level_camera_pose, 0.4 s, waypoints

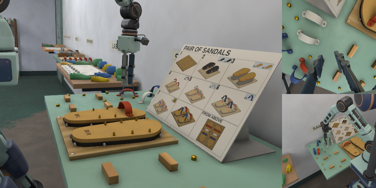R -47 186 1015, -1 100 -1, -40 -1 -92, 38. Base. Camera 283, 1 23 97, 100 -5 0
R488546504499600499460499408038 B500500500

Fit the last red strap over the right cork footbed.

R487552537500600500501500400038
